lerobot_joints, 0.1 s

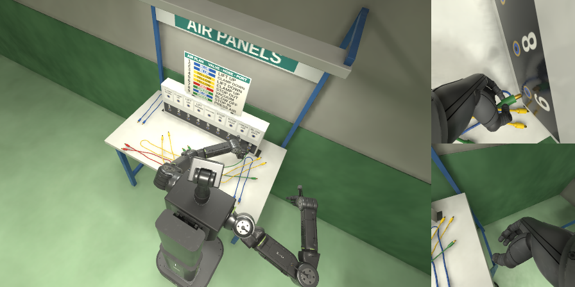R joints 121 104 -111 127 84 -74 85, 397 -374 1053, 9 62 -78, 64 -64 -43, 24, tips 13 21 105, 18 57 105, 3 58 105, -10 58 102, -23 60 92. L joints 51 9 -54 65 43 -60 158, 656 -30 868, 53 -77 -37, 1 -42 91, 3, tips 14 -28 91, 15 -49 93, 5 -38 53, -9 -35 47, -18 -35 43. Torso joints 742. Base. Camera -294 -162 2212, 54 22 -81, 50 -86 10
{"right_j1.pos": 120.7, "right_j2.pos": 104.1, "right_j3.pos": -110.6, "right_j4.pos": 126.9, "right_j5.pos": 84.4, "right_j6.pos": -73.9, "right_j7.pos": 84.8, "right_grip.pos": 30, "right_thumb_x.pos": 12.6, "right_thumb_y.pos": 20.9, "right_thumb_z.pos": 104.6, "right_index_x.pos": 17.6, "right_index_y.pos": 57.5, "right_index_z.pos": 105.4, "right_middle_x.pos": 3.4, "right_middle_y.pos": 57.9, "right_middle_z.pos": 105.2, "right_ring_x.pos": -10.5, "right_ring_y.pos": 58.5, "right_ring_z.pos": 102.3, "right_little_x.pos": -23.2, "right_little_y.pos": 59.8, "right_little_z.pos": 91.6, "left_j1.pos": 50.7, "left_j2.pos": 9.2, "left_j3.pos": -54.3, "left_j4.pos": 64.6, "left_j5.pos": 43.2, "left_j6.pos": -60.5, "left_j7.pos": 157.5, "left_grip.pos": 4, "left_thumb_x.pos": 14.4, "left_thumb_y.pos": -27.5, "left_thumb_z.pos": 90.7, "left_index_x.pos": 15.4, "left_index_y.pos": -48.7, "left_index_z.pos": 92.8, "left_middle_x.pos": 5.3, "left_middle_y.pos": -37.6, "left_middle_z.pos": 53.0, "left_ring_x.pos": -8.7, "left_ring_y.pos": -34.9, "left_ring_z.pos": 47.5, "left_little_x.pos": -18.0, "left_little_y.pos": -34.7, "left_little_z.pos": 43.3, "t1.pos": 742.4, "forward.pos": 0.0, "left.pos": 0.0, "turn_left.pos": 0.0}

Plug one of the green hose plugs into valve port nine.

{"right_j1.pos": 120.7, "right_j2.pos": 104.1, "right_j3.pos": -110.6, "right_j4.pos": 126.9, "right_j5.pos": 84.4, "right_j6.pos": -73.9, "right_j7.pos": 84.8, "right_grip.pos": 30, "right_thumb_x.pos": 12.7, "right_thumb_y.pos": 20.6, "right_thumb_z.pos": 104.7, "right_index_x.pos": 17.6, "right_index_y.pos": 57.3, "right_index_z.pos": 104.7, "right_middle_x.pos": 3.4, "right_middle_y.pos": 58.0, "right_middle_z.pos": 105.2, "right_ring_x.pos": -10.5, "right_ring_y.pos": 58.4, "right_ring_z.pos": 102.3, "right_little_x.pos": -23.1, "right_little_y.pos": 59.7, "right_little_z.pos": 91.6, "left_j1.pos": 51.6, "left_j2.pos": 8.2, "left_j3.pos": -53.9, "left_j4.pos": 61.8, "left_j5.pos": 44.0, "left_j6.pos": -59.8, "left_j7.pos": 155.9, "left_grip.pos": 0, "left_thumb_x.pos": 18.1, "left_thumb_y.pos": -50.5, "left_thumb_z.pos": 75.2, "left_index_x.pos": 20.3, "left_index_y.pos": -26.2, "left_index_z.pos": 74.5, "left_middle_x.pos": 5.3, "left_middle_y.pos": -37.6, "left_middle_z.pos": 52.9, "left_ring_x.pos": -8.9, "left_ring_y.pos": -35.1, "left_ring_z.pos": 47.2, "left_little_x.pos": -17.7, "left_little_y.pos": -34.7, "left_little_z.pos": 43.3, "t1.pos": 742.4, "forward.pos": 0.0, "left.pos": 0.0, "turn_left.pos": 0.0}
